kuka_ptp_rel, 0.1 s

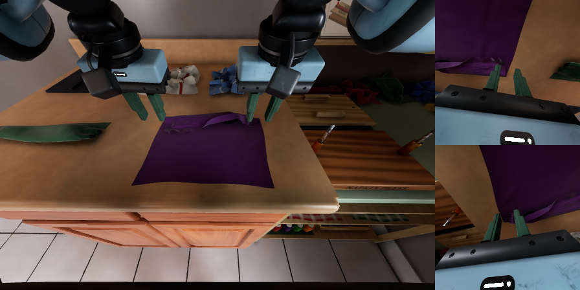R joints 152 28 -89 106 106 -95 80, 483 -87 974, 18 -1 -98, 2 100 -1, 28. L joints 150 36 -88 109 104 -97 71, 491 141 970, 18 2 -98, 4 100 3, 29. Torso joints 262. Base. Head 0 49. Camera 235 0 1159, 66 0 -75, 0 -100 0

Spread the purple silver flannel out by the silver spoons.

R: PTP_REL {A1 0.03, A2 0.19, A3 0.21, A4 0.98, A5 0.44, A6 -0.06, A7 1.07}
L: PTP_REL {A1 0.08, A2 0.34, A3 0.21, A4 0.99, A5 0.51, A6 -0.16, A7 0.97}
